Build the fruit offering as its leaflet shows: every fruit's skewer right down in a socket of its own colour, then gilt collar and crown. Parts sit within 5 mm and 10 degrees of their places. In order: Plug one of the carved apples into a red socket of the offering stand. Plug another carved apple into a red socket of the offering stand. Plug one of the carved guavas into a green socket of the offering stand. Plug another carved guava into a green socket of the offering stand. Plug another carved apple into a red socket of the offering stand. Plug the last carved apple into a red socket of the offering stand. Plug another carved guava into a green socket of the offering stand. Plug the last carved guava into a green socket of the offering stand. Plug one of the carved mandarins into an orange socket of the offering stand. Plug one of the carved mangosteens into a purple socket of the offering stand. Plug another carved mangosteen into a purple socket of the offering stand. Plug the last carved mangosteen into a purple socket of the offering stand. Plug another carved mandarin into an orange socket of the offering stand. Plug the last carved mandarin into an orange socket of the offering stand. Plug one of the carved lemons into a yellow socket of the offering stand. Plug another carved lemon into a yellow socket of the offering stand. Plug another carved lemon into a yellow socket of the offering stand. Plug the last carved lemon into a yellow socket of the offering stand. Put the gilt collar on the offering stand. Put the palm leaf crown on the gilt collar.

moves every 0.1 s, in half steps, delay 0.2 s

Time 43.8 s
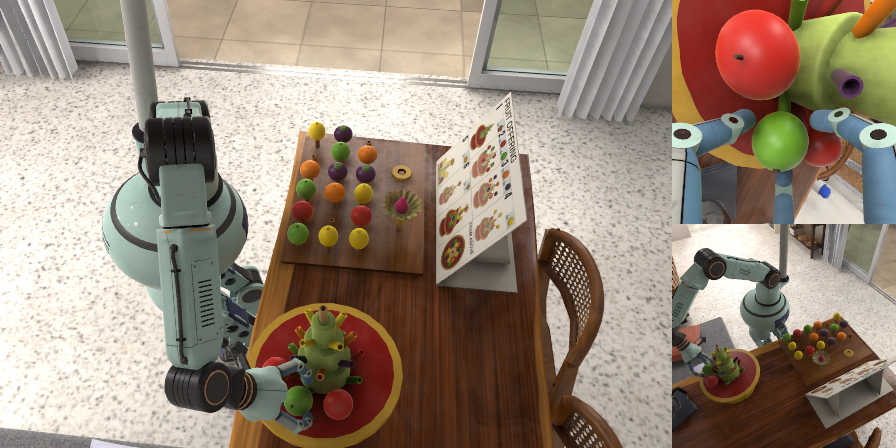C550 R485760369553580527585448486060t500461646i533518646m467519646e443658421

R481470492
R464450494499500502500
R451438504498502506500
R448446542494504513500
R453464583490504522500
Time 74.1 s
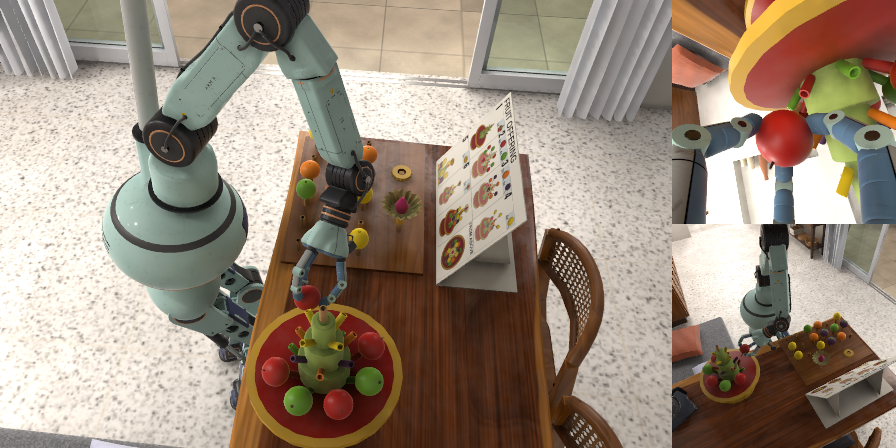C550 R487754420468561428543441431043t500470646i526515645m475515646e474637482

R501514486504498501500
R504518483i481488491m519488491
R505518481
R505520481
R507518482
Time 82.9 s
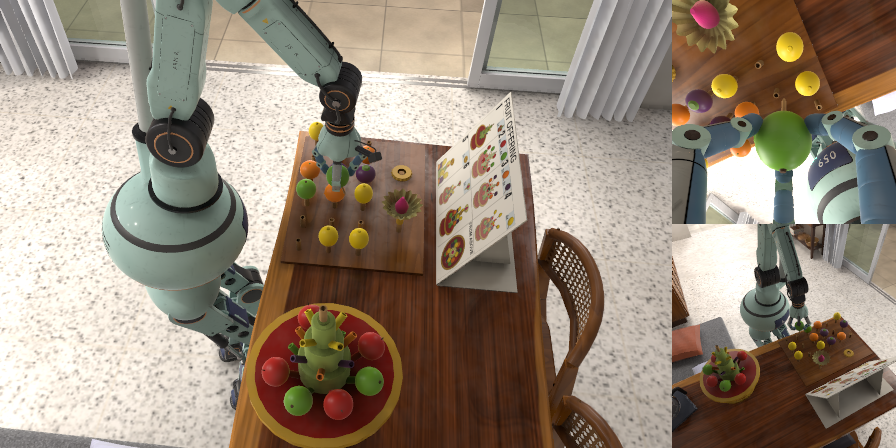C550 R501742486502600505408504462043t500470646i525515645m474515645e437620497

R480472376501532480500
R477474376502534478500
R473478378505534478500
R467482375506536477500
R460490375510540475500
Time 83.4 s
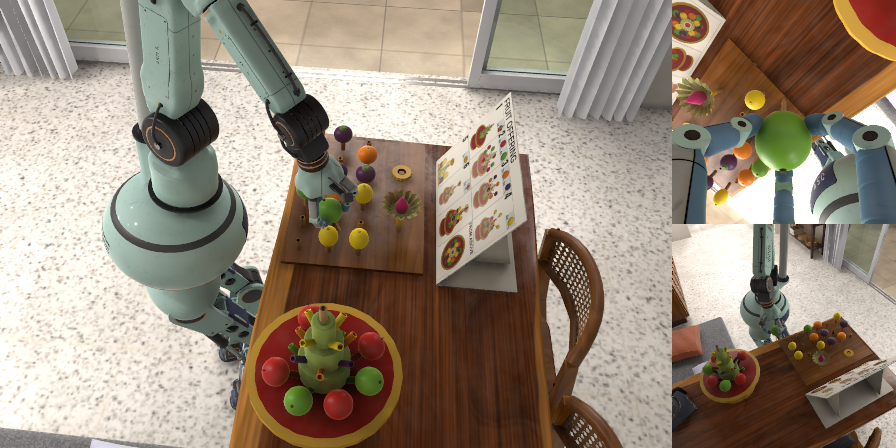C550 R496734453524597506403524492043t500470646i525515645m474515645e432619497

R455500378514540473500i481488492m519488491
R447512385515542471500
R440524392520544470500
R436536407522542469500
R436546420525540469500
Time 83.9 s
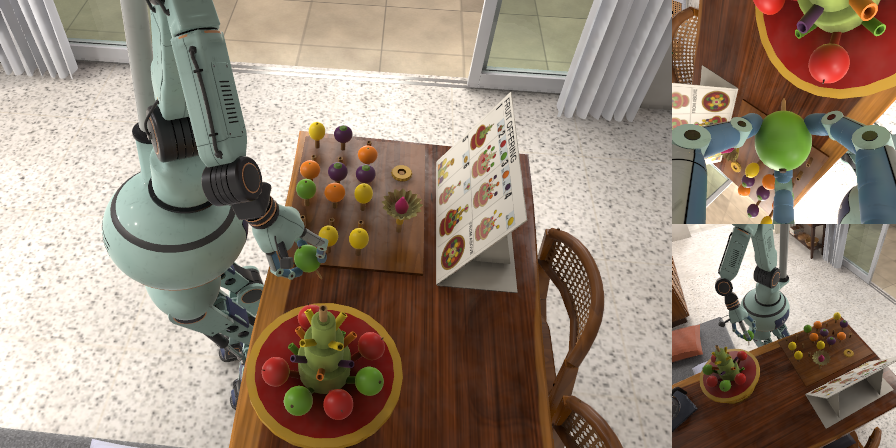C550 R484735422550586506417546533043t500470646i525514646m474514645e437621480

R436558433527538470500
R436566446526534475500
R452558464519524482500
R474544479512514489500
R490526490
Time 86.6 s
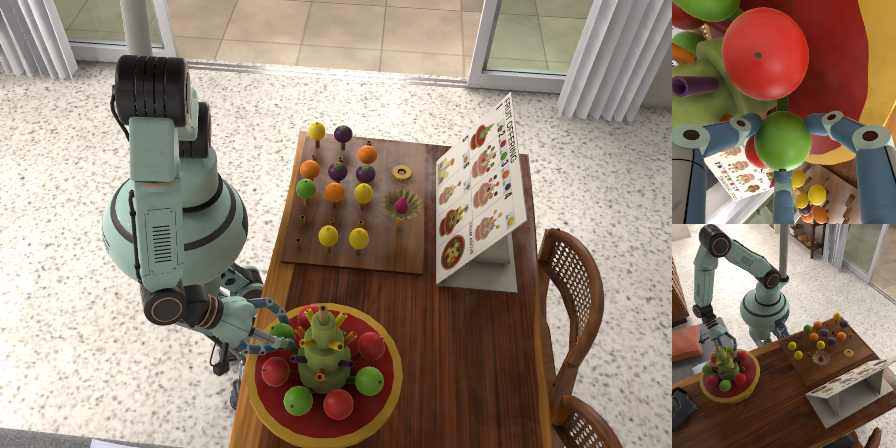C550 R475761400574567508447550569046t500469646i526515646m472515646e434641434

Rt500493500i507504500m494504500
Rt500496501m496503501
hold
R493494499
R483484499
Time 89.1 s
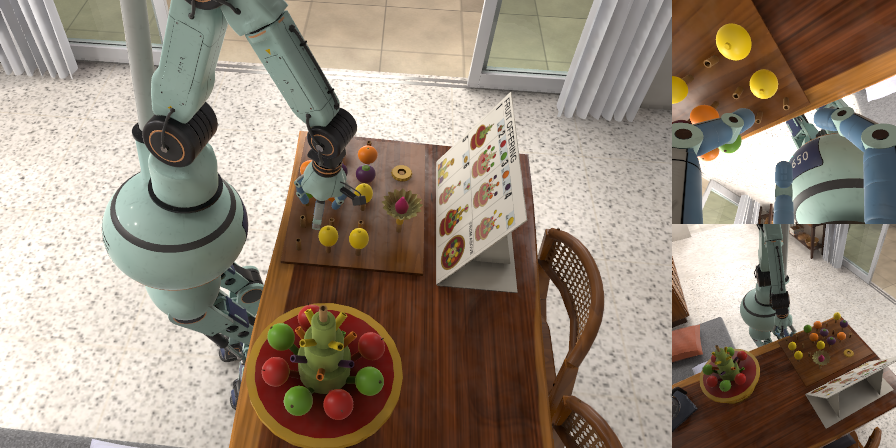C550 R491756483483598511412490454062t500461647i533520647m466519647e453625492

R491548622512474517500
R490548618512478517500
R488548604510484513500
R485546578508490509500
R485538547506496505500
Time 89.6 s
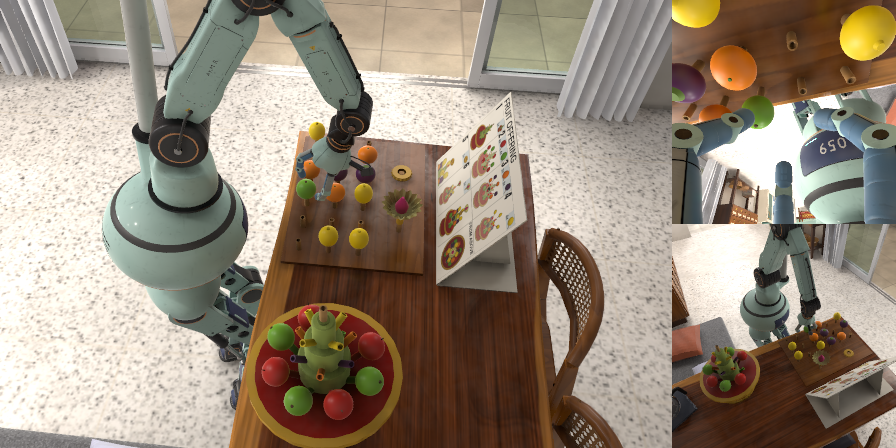C550 R489769514465593510428480434062t500461647i533520647m466519647e469633503

R491526521
R495514506
hold
hold
hold
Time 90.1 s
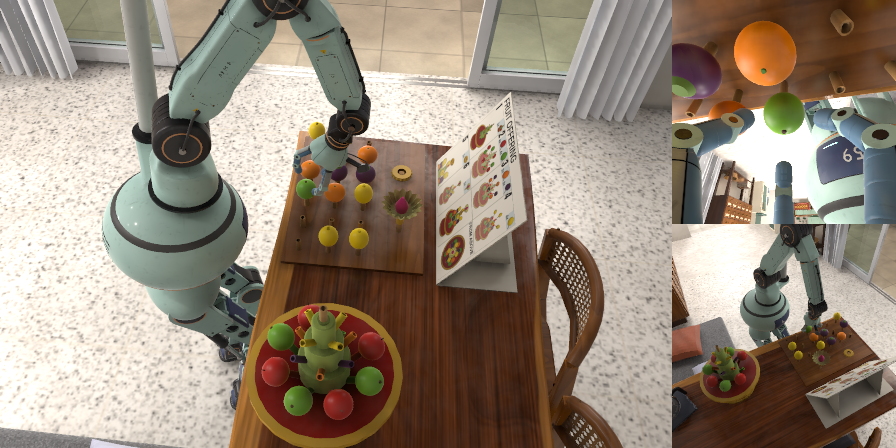C550 R486775521463592512429480432062t500461647i533520647m466519647e474637507

R493514502
R486530504
R483540505
R483544505
R485538506
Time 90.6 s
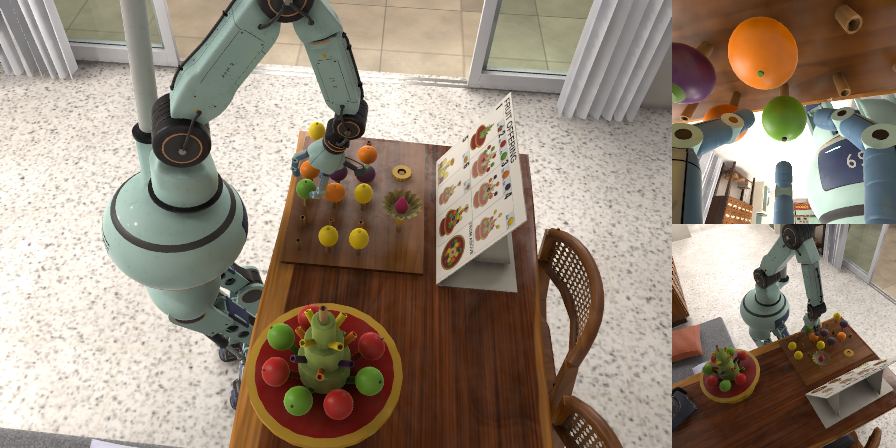C550 R484780522463592512429480432062t500461647i533520647m466519647e478640508

R489526504
R493514502
hold
hold
hold
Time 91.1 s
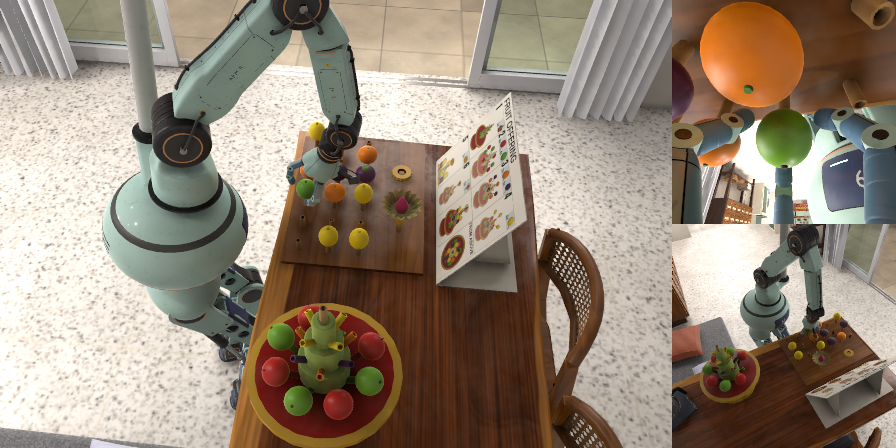C550 R481786522463592512429480432062t500461647i533520647m466519647e482644510

hold
hold
R502500501
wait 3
Rt500506500i491494500m510494500
hold
Rt500506500i495497500m505498500
Rt500506500i496498500m504498500
Rt500504499i494497498m505497498
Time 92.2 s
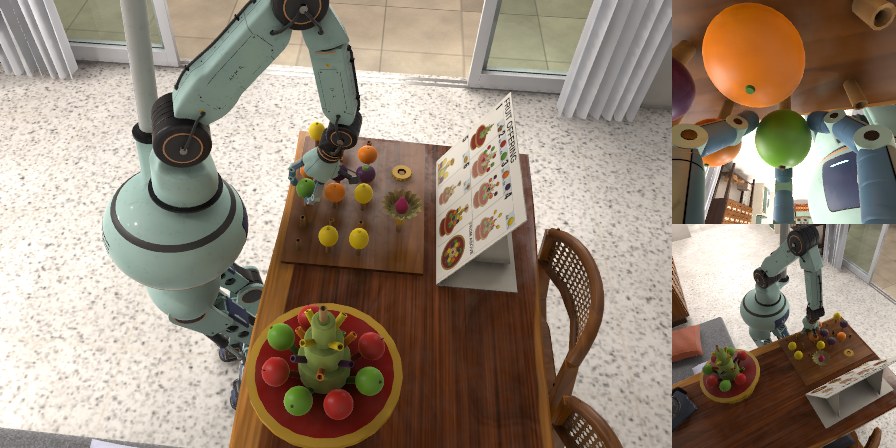C550 R481786522463592512429480432047t500467647i527515647m473515647e482644510

Rt500510496i485491494m514491494
Rt500516494i478487489m521487490
Rt500518493i477487489m523487489
R500490500
R501474498
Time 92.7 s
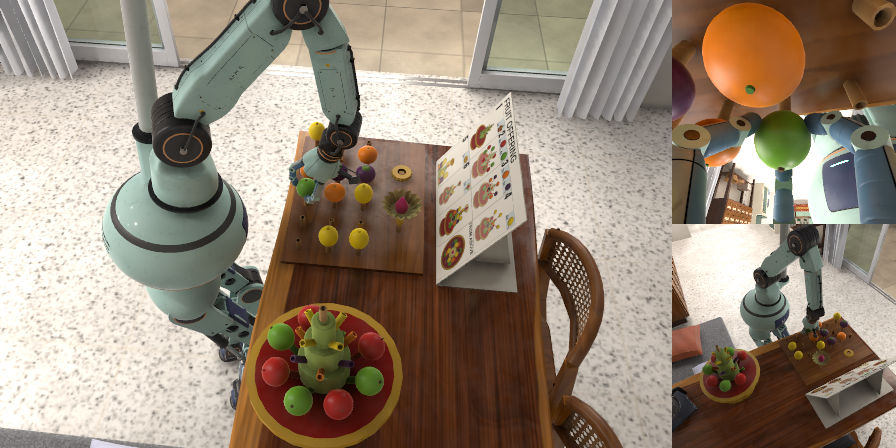C550 R481786522463592512429480432043t500469646i525514646m475514646e482644510

R501458498
R500446500
R501446486499500502500
R502458460495500503500
R508466429488500508500
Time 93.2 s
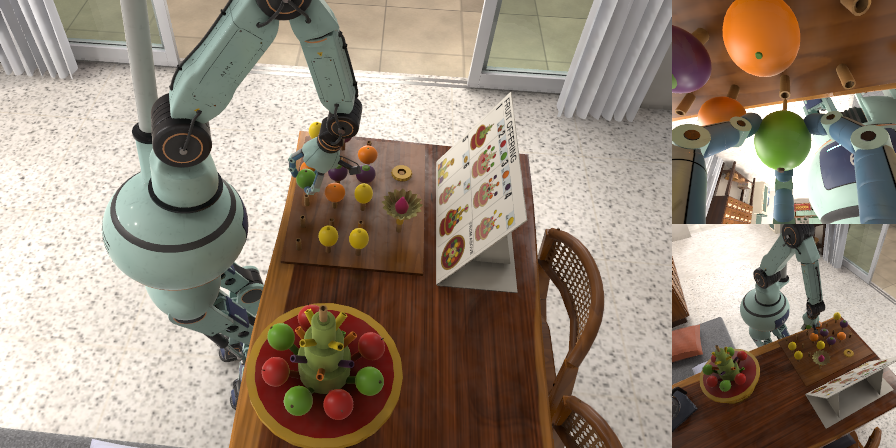C550 R482775521463592512429480432043t500469646i525514646m475514646e473636507

R517464403483502512500
R525462386479502514500
R531462379476502514500
R536464380474500513500
R541466379473500514500
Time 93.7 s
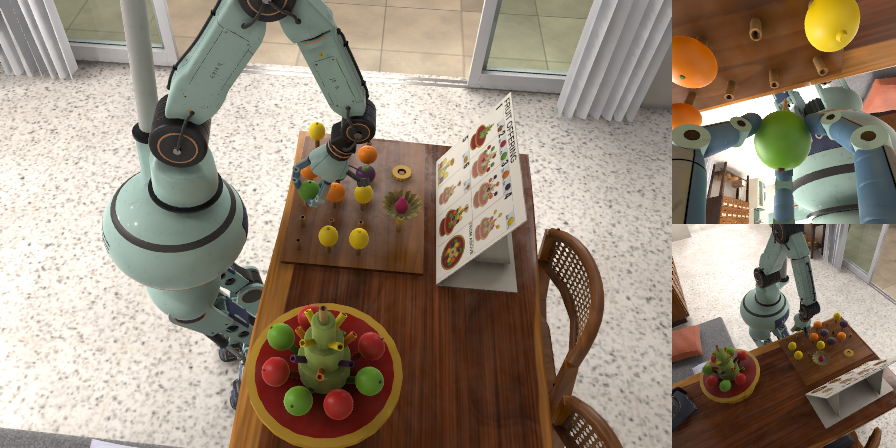C550 R487765495455589500430464438043t500469646i525514646m475514646e471634498

R546468380473500514500
R551472379474500513500
R552474382474500513500
R552478382474500513500
R550482378473500514500
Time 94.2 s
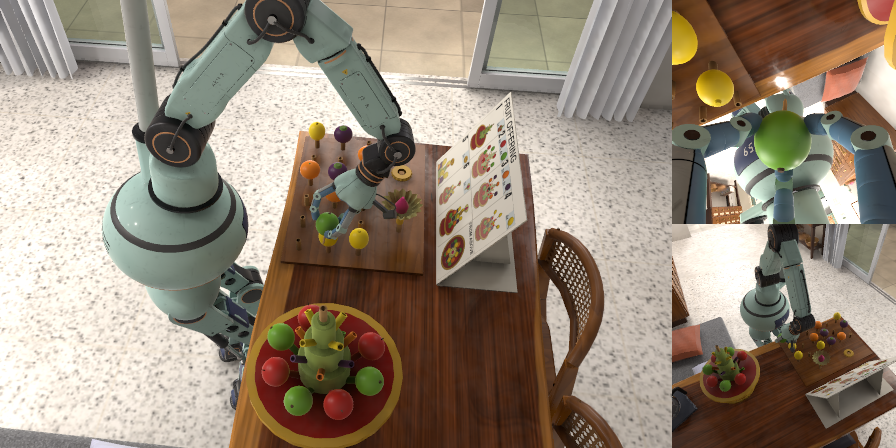C550 R499756463445581481435444448043t500469646i525514646m475514646e478639488

R545486377471500513500
R540490378471500513500
R533494380471498513500
R522498394476498511500
R510502421482498506500
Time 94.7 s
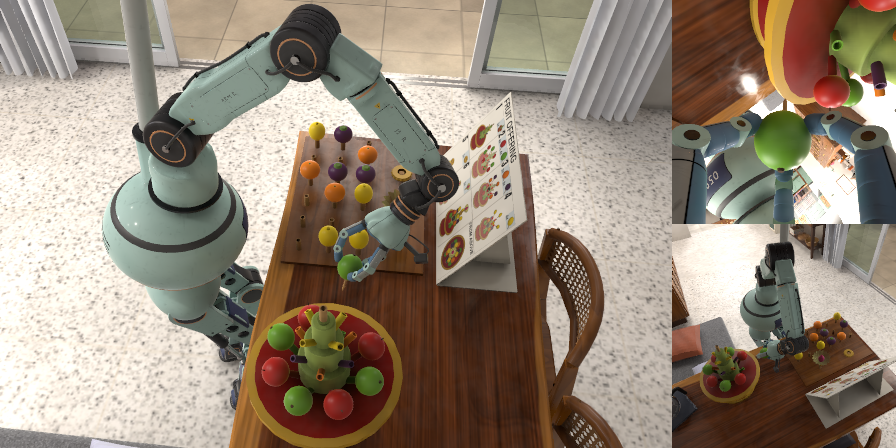C550 R511752430436568464442426465043t500469646i525514646m475514646e490652476

R501506452489498504500
R499508476
R499508492
Ri478489490
hold
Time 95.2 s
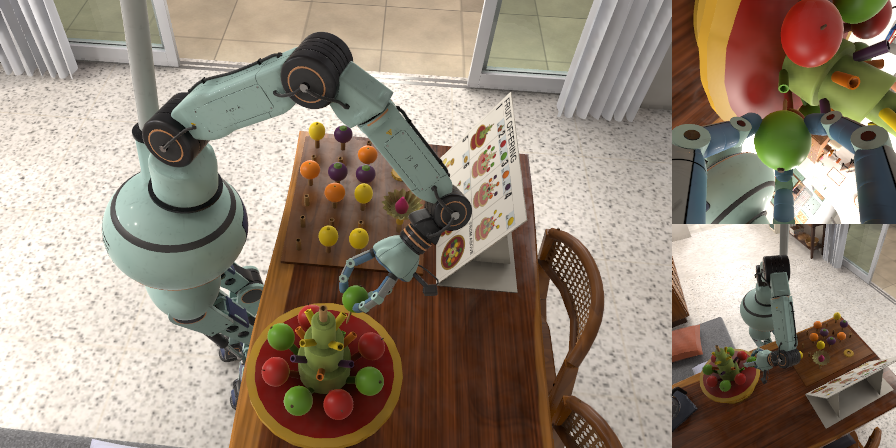C550 R512753417434562458445422471043t500469646i525514646m475514646e493658471

hold
R496508492506502499500
R490516484510502498500
R488518480508502496500
R490518481
R491520482
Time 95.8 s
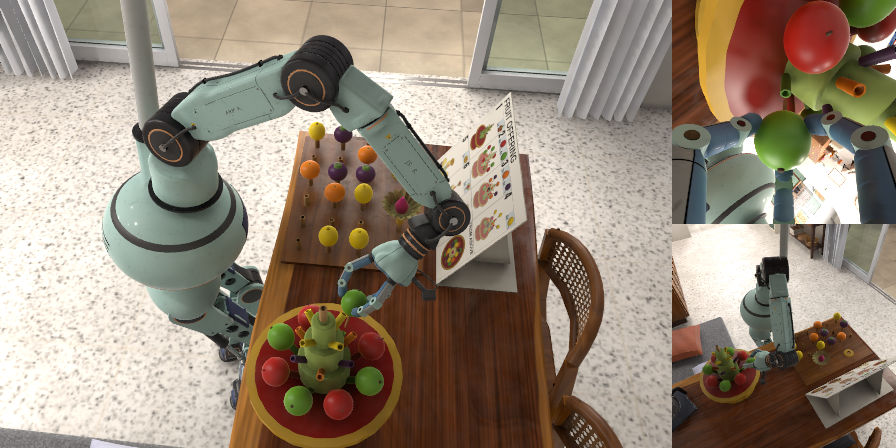C550 R510756415434564462444424468043t500469646i525514646m475514646e492658468

R491520485
R494516488
R495510491
R498506493
R498504496
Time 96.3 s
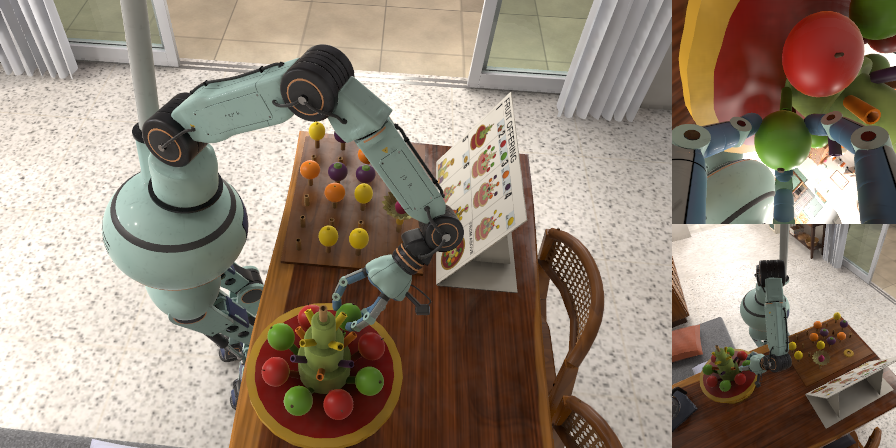C550 R508760411434565462443424468043t500469646i524515646m475514646e493661465

hold
R498502499
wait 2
Rt500508497i489494496m512493496
Rt500499500i499500500m501500500
Rt500498500i502501500m498501500
Rt500496500i503502500m497502500
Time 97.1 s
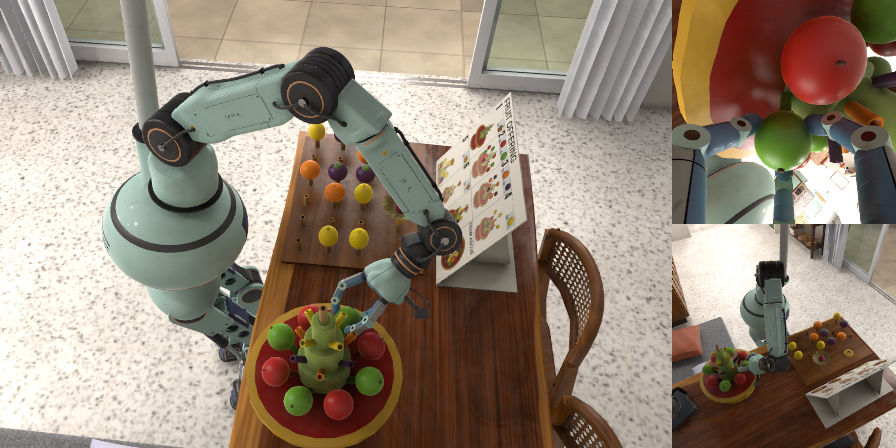C550 R508761410434565462443424468043t500469646i525515646m474515646e493661465

Rt500492500i509505500m492504500
Rt500492500m492505500
Rt500496500m495503500
hold
R506494502i501500500
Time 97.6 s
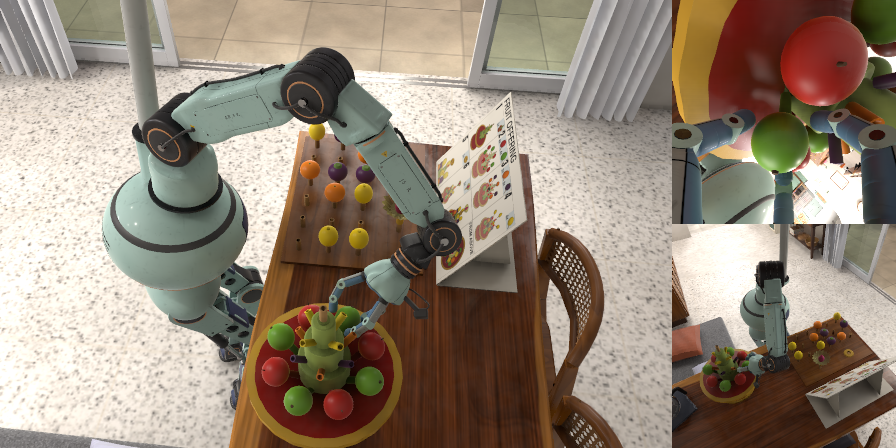C550 R508761410434565462443424468062t500460646i533519647m466519646e493661465

R515484510
R526476519
R533470529502500501500
R528472551506500499500
R519480582511500496500
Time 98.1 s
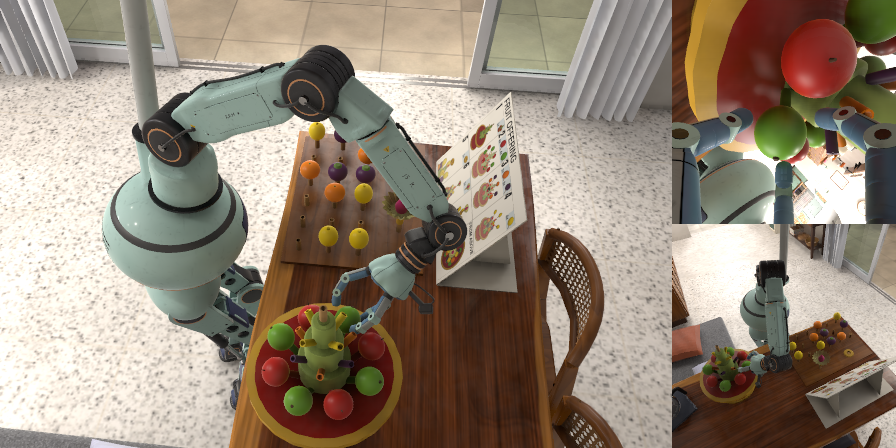C550 R512757413434565462443424468063t500460646i534520646m466520646e493660468

R508488607515500491500
R498494620519500490500
R487498624520500491500
R479502624523500490500
R473504625523500490500
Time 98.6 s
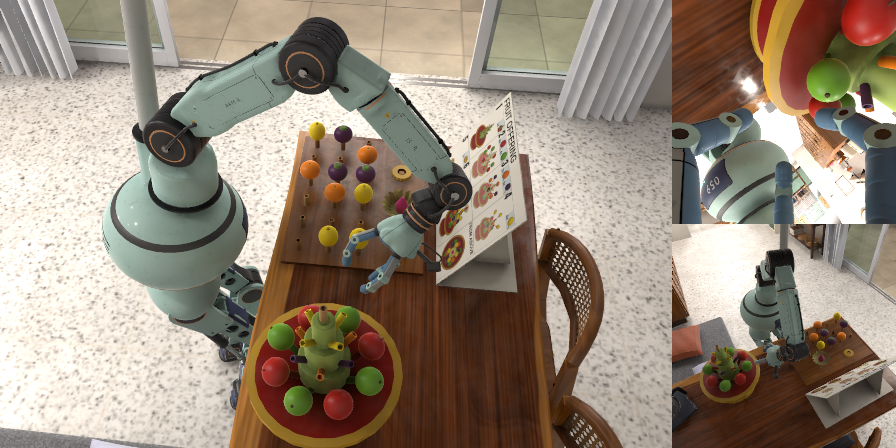C550 R514754439439573470440432458063t500460646i534520646m466520646e489650480

R469508621520500491500
R466512622520500491500
R463514619520500491500
R461518621522500489500
R461522621520500488500
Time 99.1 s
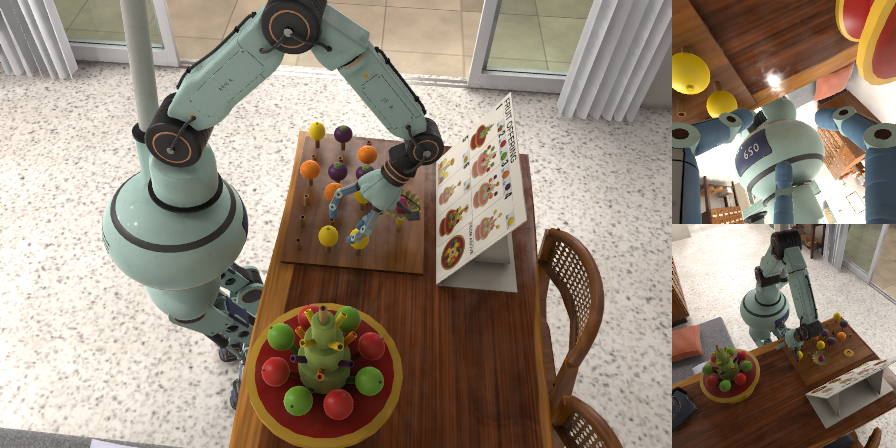C550 R506756472445582483435446446063t500460646i534520646m466520646e480640493

R464524618519500490500
R464526618520500491500
R467530617520500491500
R470534620520500488500
R472536617520500488500
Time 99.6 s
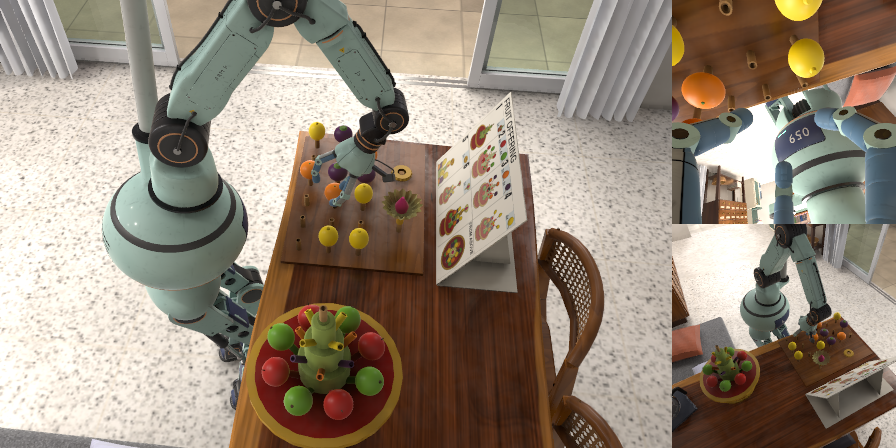C550 R496762505454589497432462437063t500460646i534520646m466520646e473636503

R475538616519500490500
R482536601518500491500
R487530580513500493500
R491524549508502496500
R494518523
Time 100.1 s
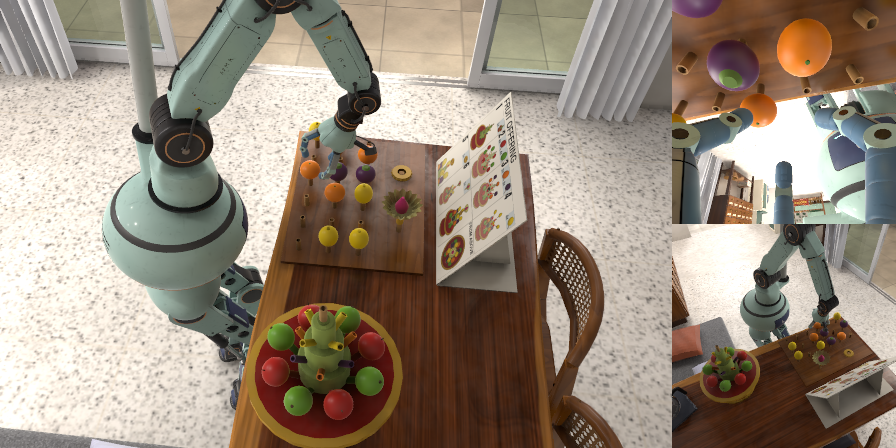C550 R490772534462592510430478432063t500460646i534520646m466520646e474638514

R497510507
hold
hold
hold
R494516501
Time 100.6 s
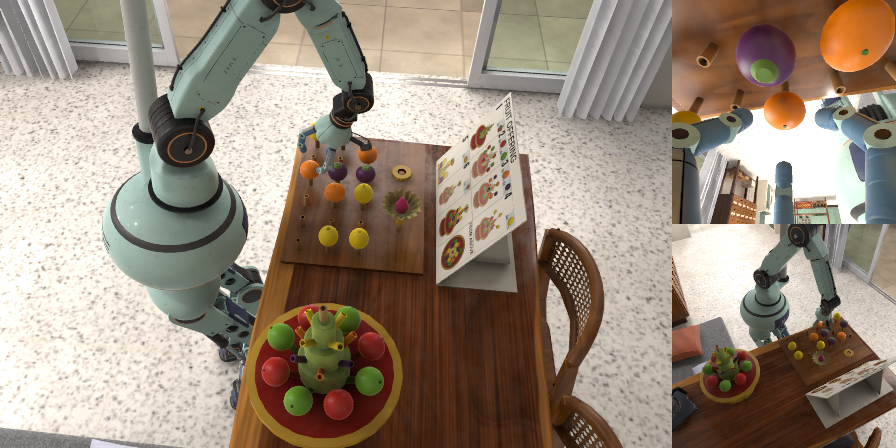C550 R488775539463592512429480432063t500460646i534520646m466520646e475640516

R486534504
R482546506
R479548506
R483540505
R489528504
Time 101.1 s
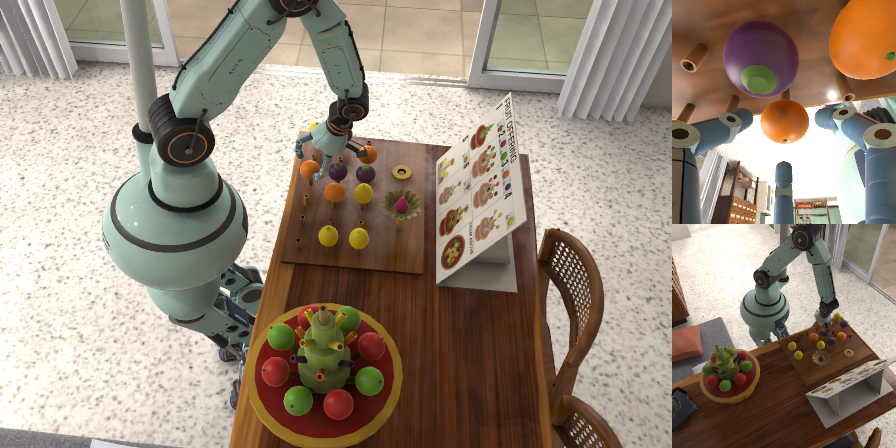C550 R485784540462592512429480432063t500460646i534520646m466520646e480645519

hold
R497504500
hold
R500500500
Rt500505500i495497500m505497500
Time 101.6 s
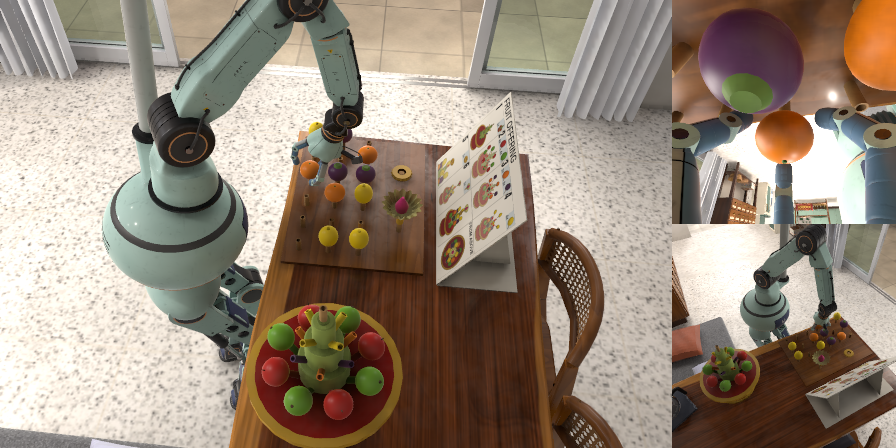C550 R483787541463592512429480432063t500460646i534520646m466520646e481647521

Rt500501500i498499500m502499500
Rt500507499i491495498m509495498
Rt500504500i496498500m504498500
Ri496498500
Rt500500501i501500501m503499501
Rt500504499i495497498m506497498
